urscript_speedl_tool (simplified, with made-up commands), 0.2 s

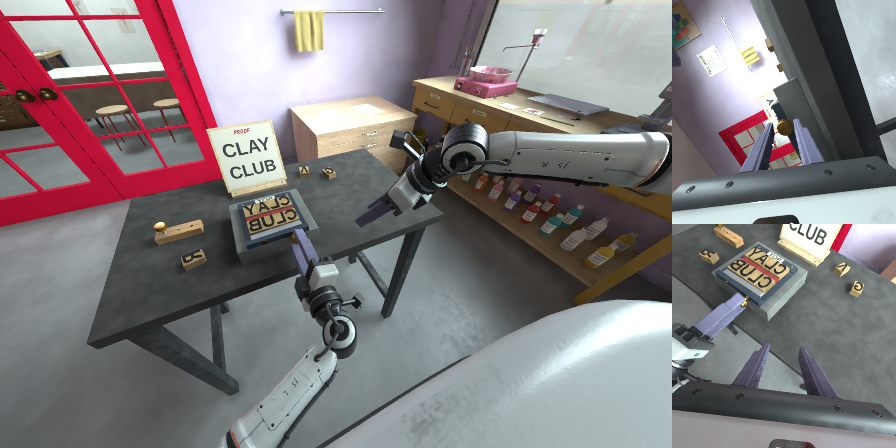R 80 374 419, -47 82 33, 57 0 82, 54. L -99 435 385, -41 0 91, -29 95 -13, 37. Base. Camera 495, 0 70 72, 100 0 0

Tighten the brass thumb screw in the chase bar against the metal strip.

right: speedl(in_tool([0.000, 0.000, 0.000, 0.00, 0.00, 0.00]), a=5)
right: rq_move(147)
left: speedl(in_tool([0.003, 0.001, 0.001, -0.01, 0.00, -0.44]), a=5)
left: rq_move(226)
set_base([0.000, 0.000, 0.00])
